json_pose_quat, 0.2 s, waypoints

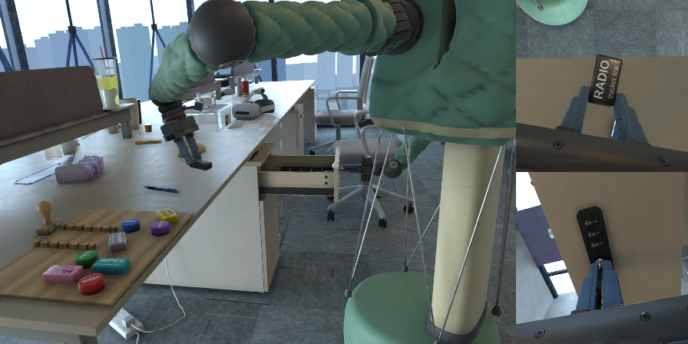R 450 -250 605, 87 49 0, 0 0 -100, 4. L 489 583 846, -36 -10 -93, -26 96 0, 33. Base. Camera -412 1295 1140, 64 -71 -29, -75 -66 -5
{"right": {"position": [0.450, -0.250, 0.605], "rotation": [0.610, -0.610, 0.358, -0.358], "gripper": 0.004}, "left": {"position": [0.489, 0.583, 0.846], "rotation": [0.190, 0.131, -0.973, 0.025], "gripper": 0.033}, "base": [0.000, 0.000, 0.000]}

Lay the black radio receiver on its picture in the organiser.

{"right": {"rotation": [0.610, -0.609, 0.358, -0.358], "gripper": 0.000}, "left": {"position": [0.494, 0.513, 0.840], "rotation": [0.176, 0.080, -0.981, 0.016], "gripper": 0.000}}
